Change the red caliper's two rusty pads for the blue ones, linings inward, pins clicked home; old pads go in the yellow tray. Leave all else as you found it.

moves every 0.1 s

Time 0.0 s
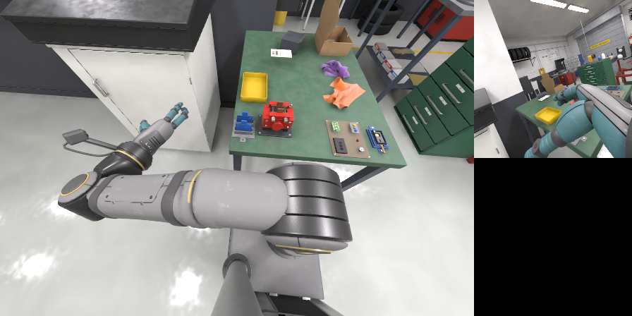C560 R455571322476534591593480532081t513490603i518589604m503590605e519546262

R501499501
Rm500499500
Ri498500500m500484499
Ri496500500m500463488
Ri496500500m501453468
Ri497500500m502465463
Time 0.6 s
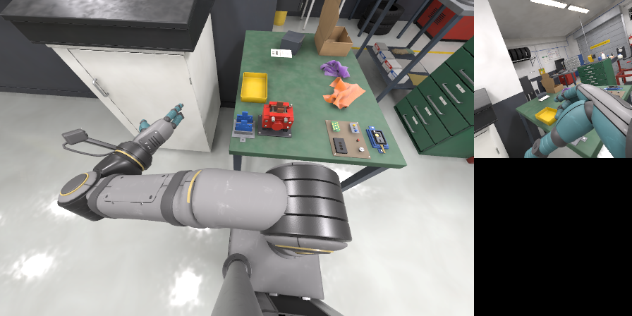C560 R455571322477534591593480532068t513490603i514589604m504551592e518546262

Rm501485474
hold
Rm500499495
R502500501m500500496
R508502503495501503500t500506501i500495501
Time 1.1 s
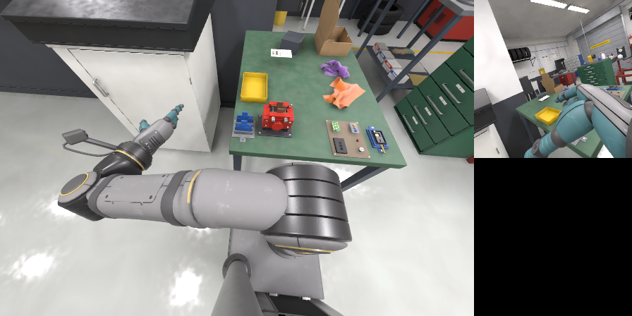C560 R455571322477534591593480532060t513490603i513588604m505536563e519546262

R518505507488504508500t500511501i500489501
R532510513483506511500t500512501i500488501
R544515519481506512500t500512500i500487500
R553520523482506511500t500512500i500487500
R558522524483506511500t500512500i500488500
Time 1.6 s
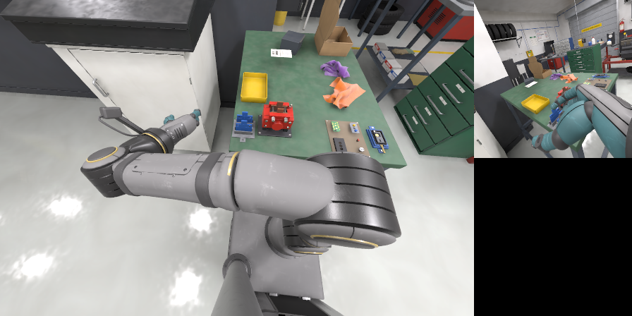C560 R466575327477548585596497528035t513506605i513570605m505537563e528544264

R560523524484505510500t500512500i500488500
R561523524485505509500t500510500i500489500
R562523525487504508500t500508500i500495500
R562523525487504508500t500498500i500499500
R561524525488504508500t501515496i502483495m500500498
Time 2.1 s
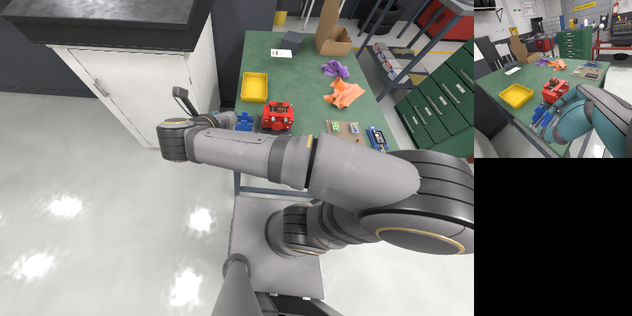C560 R491586337475561575597514521016t513519605i513557605m505536563e546542263

R561524524488504507500t500502500i500498500m501500500e540506496
R561524524488504507500t501513497i501489497m500500499
R561524524487504508500t503529487i504475487m500500498
R561524524487505508500t500497501i499506501m500500501
R561524524486505508500t499489503
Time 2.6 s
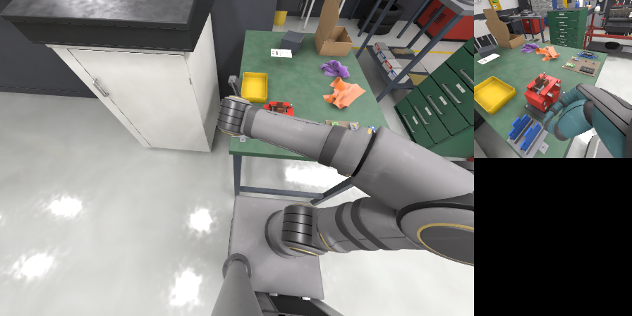C560 R514595345472570566596527512000t513532602i514547603m505536562e561545260

R561524525485505509500
R561523525484505510500e515505500
R556521523482506512500
R548518520480507513500
R534513515483506511500
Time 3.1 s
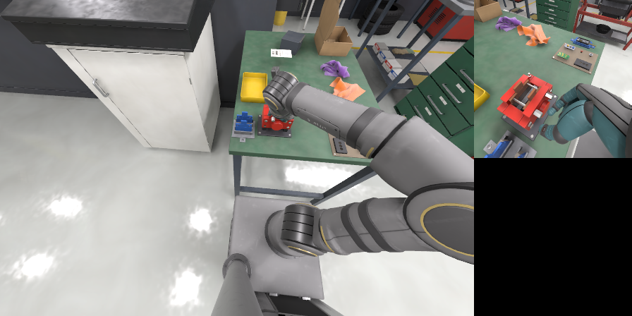C560 R535604353465579551591542497010t513523604i513556605m505536563e566546260

R520507509489504507500
hold
R504500502
hold
hold
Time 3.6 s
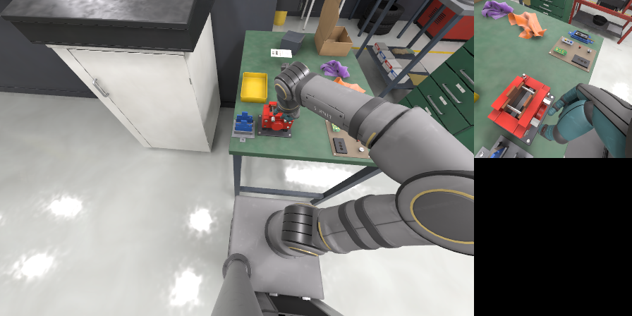C560 R538605355463581546589546491010t513523604i513556605m505536563e564546263

R500501501
R499508504
R499517508500501500500
R497521510
R496521510
R495519509
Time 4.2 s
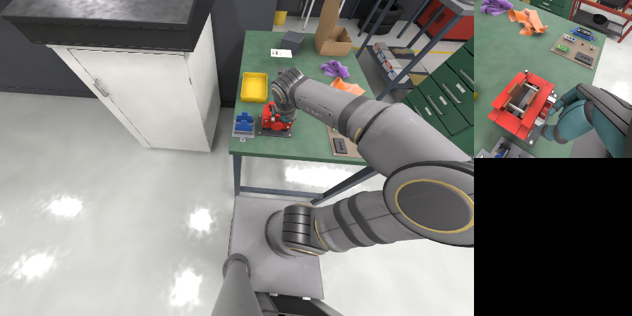C560 R538611357463581546589545491010t513523604i513556605m505536563e560544265

R496516508t500502500i500499500
R497511507t500505500i500497500
hold
R499503503t500504500i500496500
R500501501t500503500i500496500
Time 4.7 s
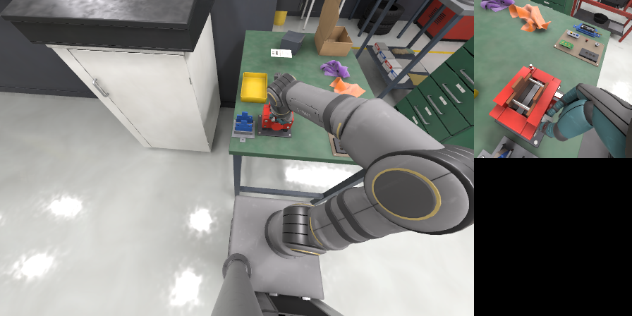C560 R536615360464581546589545491004t513528604i513553605m505536563e554543267

Rt500503500i500496500
Rt500498500i501496500
Rt501514495i502486495m500500498
Rt504530485i506472484m500500497
R500500499t506540475i509464474
R500500492499500500500t506538475m500500497
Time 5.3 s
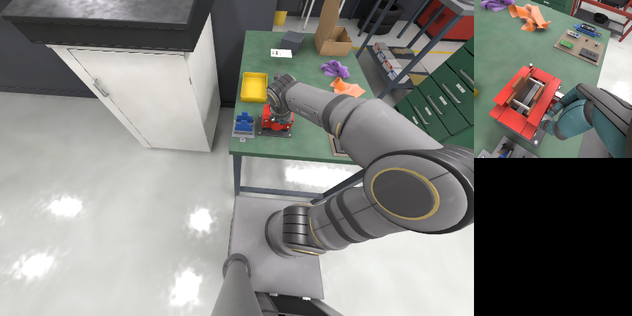C560 R536615360463581546589545491000t513530604i513548605m505537560e554543267

R499500484t506539475
R499500476500500502500t505538475m500500497
R499500470500500505500
R499500468501500509500
R500500468501500512500t503538475m500500497
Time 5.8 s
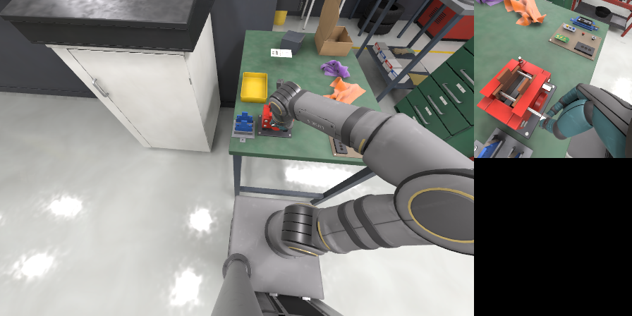C561 R535615352460579547587549491000t516531604i514548605m505537557e564545262

R500501469501500514500
R500501471501500514500e540522476
R500503478500500511500m500501498
R500505488
hold
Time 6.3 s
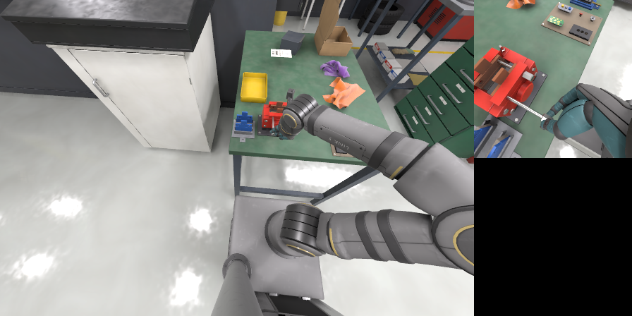C560 R535616343448571548578563492000t514531604i513548605m506538553e577552255

hold
hold
hold
Rt503530484i506471483
R500500500t501511496i502489496
Rt500499500i500501500
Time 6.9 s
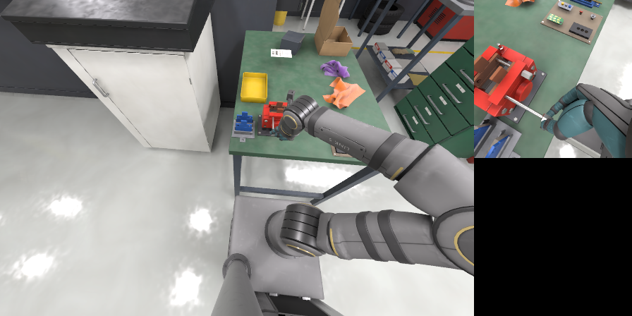C560 R535617343448571548577563492000t513530604i514549605m506538553e577552254

Rt500499500i500501500
Rt500499500i500501500
Rt500498500i500501500
Rt500494500i499504500m500500501
Ri499505499m500501503
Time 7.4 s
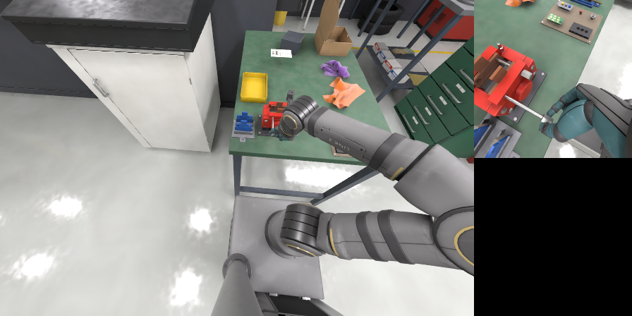C560 R535617343448571548577563492006t513526604i513552605m506538553e577552254

Ri500504500m500499506
Rt500499500i500501500m500497505
Rm500499505
R503497500m500500504
R506493500m500500502
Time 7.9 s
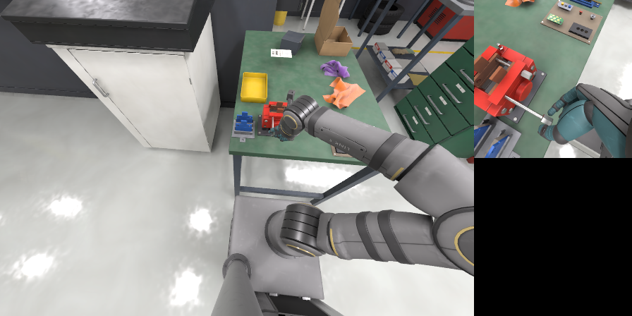C560 R535617343448571547577563491011t513523604i513556605m506536561e577553254

R512487501500500499500m500500502
R517482503500500497500
R520481510499500491500
R522483519499500486500
R523490528498500483500
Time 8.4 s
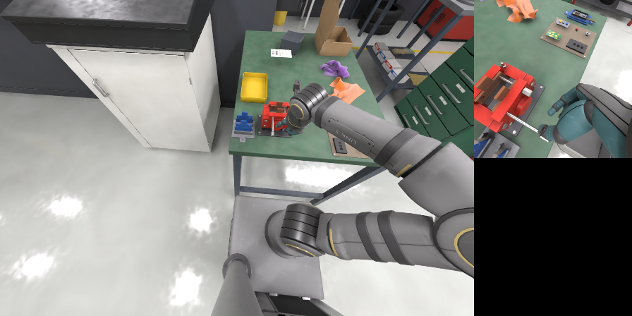C560 R542610346454576547583555491010t513523604i513556605m506536563e577552254

R525497534499500485500
R522504533499500489500
R517509529
R509512522
R502513515t500501500i500498500
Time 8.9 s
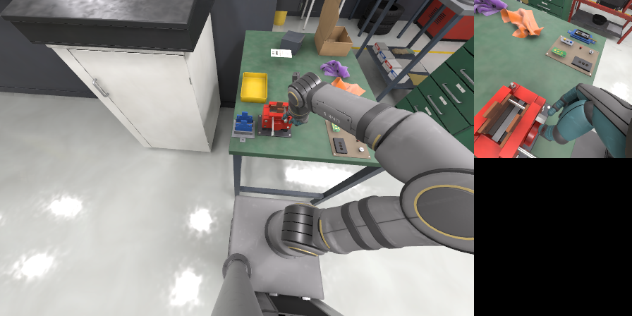C560 R549613357463581545589545491010t513523604i513555605m506536563e566547262

R499510509t500504500i500496500
R499506505i500496500
Ri500496500
Rt500503500i501496500
Ri501495500
Rt500503500i500501500
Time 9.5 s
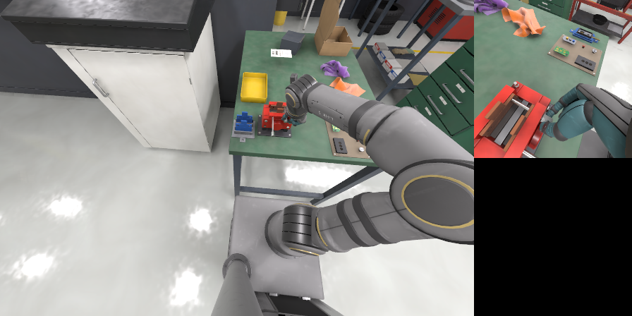C560 R548615358464581546589545491002t513528604i513550605m506536563e563546265

Rt500506498i501493497
Rt502522491i504477489m500500498
R500501499t505534481i508465478m500500497
R499500492t506537476i509463473
R498500484500500501500m500500497
R498500477500500503500i509464474
R499500471500500505500t504536477m500500497
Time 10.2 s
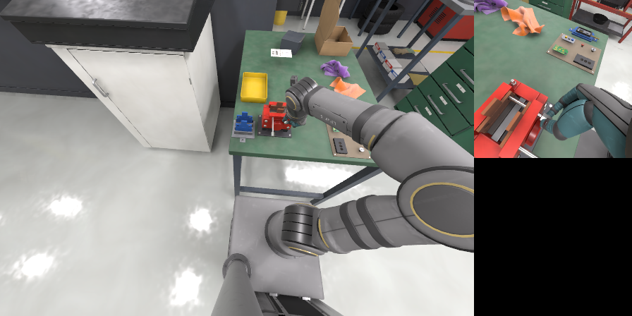C561 R548615355463581546588546491000t515531603i514548605m506536559e566546262

R499500469501500509500t503536477i509463473
R499501469501500512500
R500501470501500514500m500500497
R500502472501500514500e532526471
R500503479501500511500
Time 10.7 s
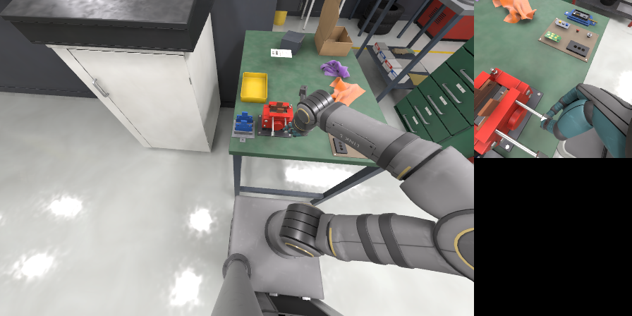C560 R547615345452574547581558492000t514531603i513548605m506537555e578554251

R500505488m500501498
hold
R500503498499500501500
hold
hold
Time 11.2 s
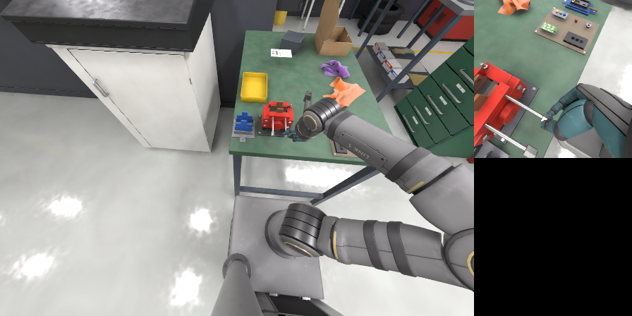C560 R547617341448571548577563492000t513531603i513548605m506538553e582557248

hold
R500500501
hold
Rt502520491i504478489
Rt501500500i500499500
Rt500499500i500501500
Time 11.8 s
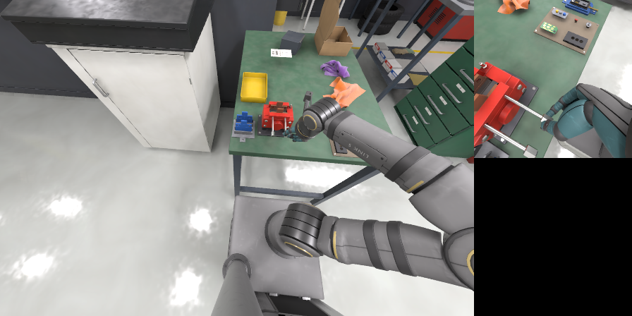C560 R547617341448571548577563492001t513530604i514549605m506538553e581557248

Rt500499500i499501500
Rt500499499i500501499
Rt500498499i500502499
Rt500495500i500505500m500500503
Rt500495501i499505500m500500504
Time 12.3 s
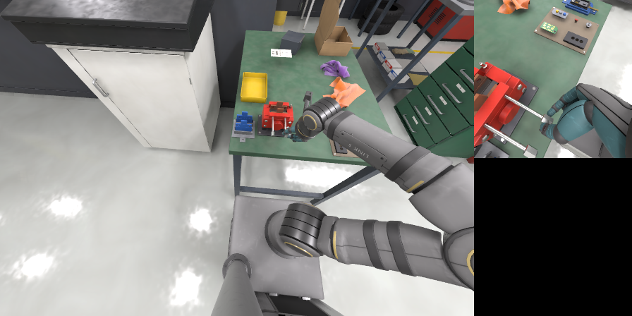C560 R547617341448571548577563492007t513526603i513553605m506537554e581557248

R502498500t500497501i499502500m500500505
R504495500m499500505
R508490500m499501503
R512483501500500499500i500500501m500500502
R509475505500500495500m500500502
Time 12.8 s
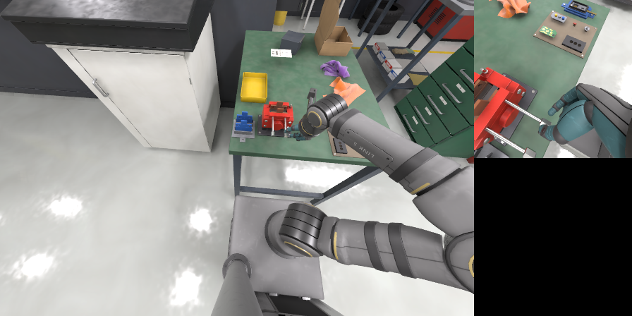C560 R549613341448571548578562492011t513523604i512556605m505537560e582557247

R500467511499500489500
R490464517498500485500
R483465519498500483500m500500501
R484473516499500486500
R489483510
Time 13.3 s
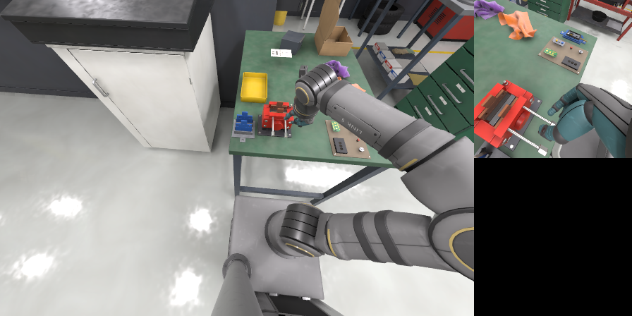C560 R546602346461580546587549491011t513523604i513556606m505537562e574551254

Rm500499501
hold
hold
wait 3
Rt500499501i500501500
Rt500492502i501510502m499501510
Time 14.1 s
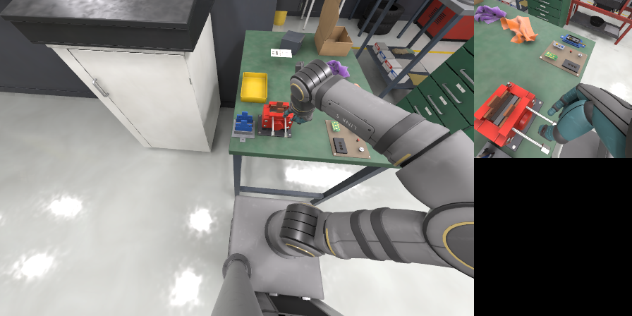C560 R545600347463581546589545491012t512522605i513557606m505536563e572549255

Rt500480502i502521501m498512529
Rt500472499i505527499m499532539
Rt500475497i505523497m499548530
Ri505513497m502539513
Rm502525502
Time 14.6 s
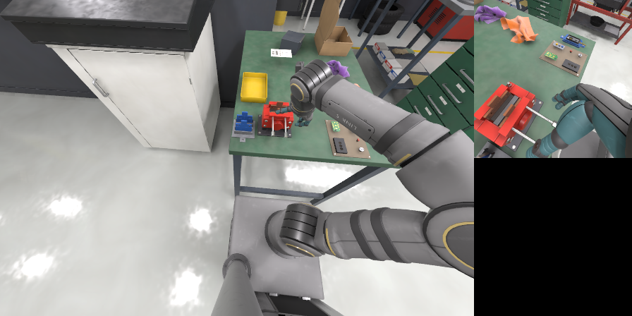C560 R545600347463581546589545491081t512491604i519587605m505583606e572549255

hold
hold
hold
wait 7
B500501500
B502507500
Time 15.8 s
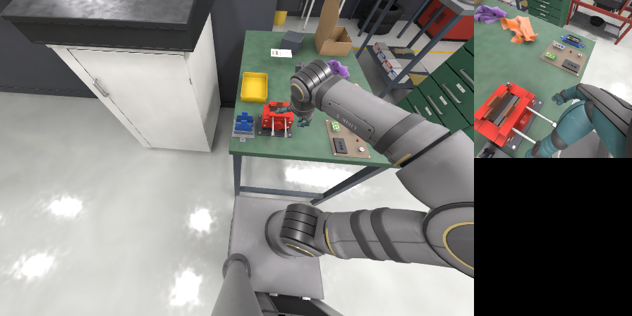C560 R545600348463581546589546491081t512490603i520587605m505590605e572549255

B504517500
B507529500
B509540500
B512550500
B513557500
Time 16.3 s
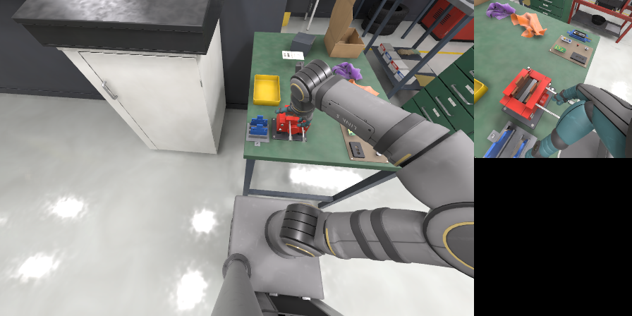C560 R545600348463581546589546491081t512490603i520587605m505590605e574549254

B514562500
B515565500
B516567499
B516565499
B514562500
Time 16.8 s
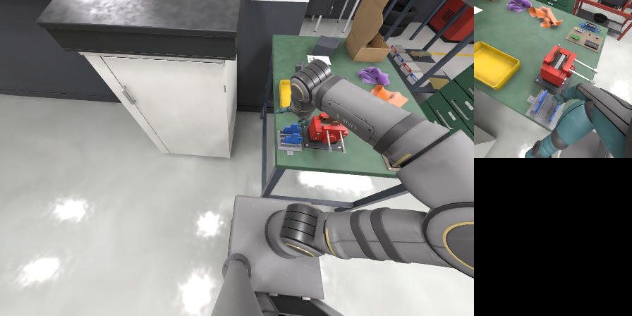C560 R545600347464581546589545491081t512490603i520587605m505590605e575549254

B513556500
B511548500
B509539500
B506528500
B504517500
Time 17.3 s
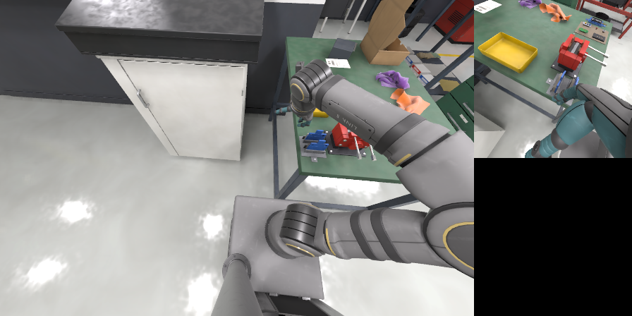C560 R545600347464581546589545491081t512490603i520587605m505590605e574549255

hold
hold
hold
hold
hold
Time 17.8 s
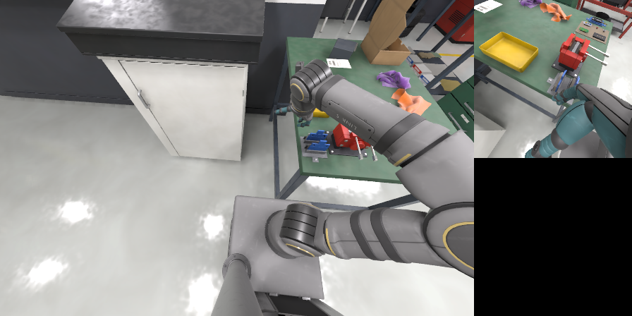C560 R545600347463581546589545491081t512490603i520587605m505590605e572549255

hold
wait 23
R507494509511495498500t500509502i500496501m500496500
R515488518522489495500t500514502i500491501m500490500
R526483526532483492500t500515501i501490500m500488500
R535480531538481489500t500511500m500488500
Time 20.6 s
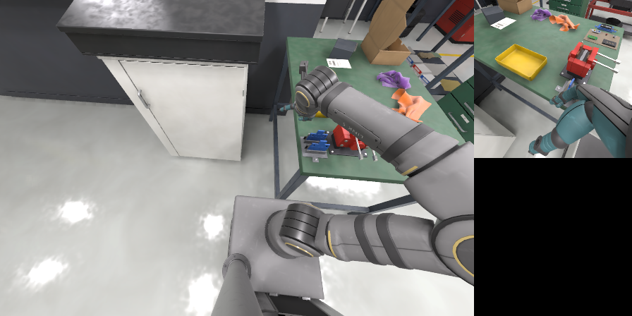C560 R549598352462574556590542506065t512502605i520577607m505581605e575552251

R544478533540479486500t500508500i500498498m500488500
R550478534541479483500t500510500i500495499m500488500e516522468
R557478532539479481500t500511500i500490500m500488500e514520475
R561480529536479480500t500510500i500489500m500488500e519523484
R565484525532480479500t500510500i500489500m500488500e530533491
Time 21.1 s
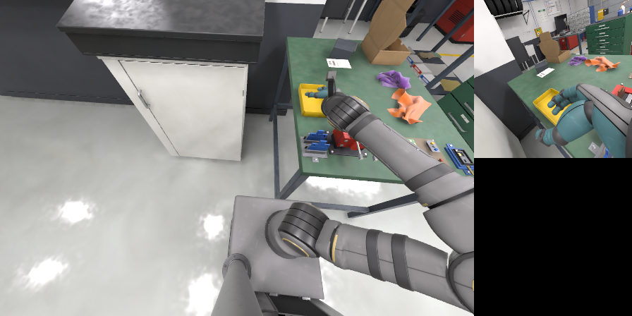C560 R565589364457549576590513542038t512516605i520568606m505564606e582560240

R568489521527480478500t500504500i500488500m500494500e540544498
R572495517521481477500t500505500i500494500m500495500
R574501512515482476500t500502499i500496499m500499499
R575506506508481475500t501511497i499495498m500494498
R574511498500480474500t500502500i500497500m500499500
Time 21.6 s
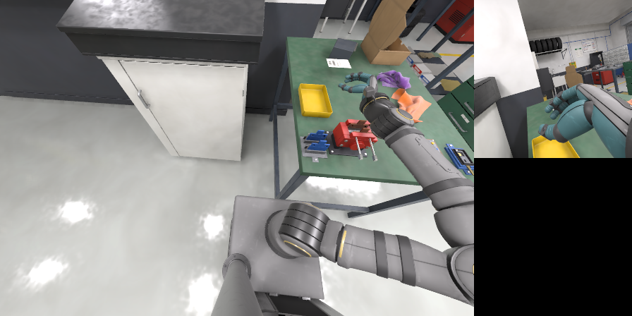C560 R594585372449539576571470564016t513526604i520555605m505553605e593571241

R568517488491477475500t501511497i499495499m500495498
R560523478482474476500t502521492i499490497m499490496
R546529469474472479500t500496501i500501501m500502501
R533534464468472483500
R517538461465472487500
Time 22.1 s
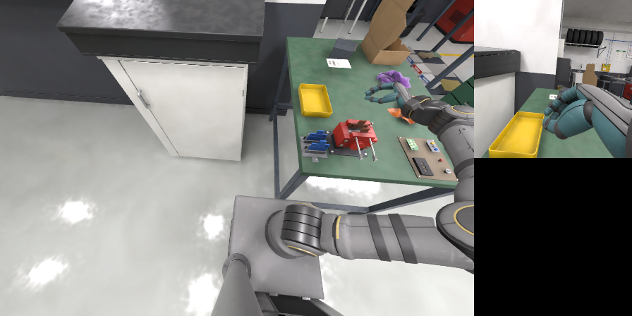C560 R616595363443568546535470589008t513531603i519552605m505551605e590564255

R506539463465475491500
R499536472473481495500
R497531482482488497500t500503500i500496500m500497500
R498522491t500506500i500494500m500495500
R499513497i500493500m500495500
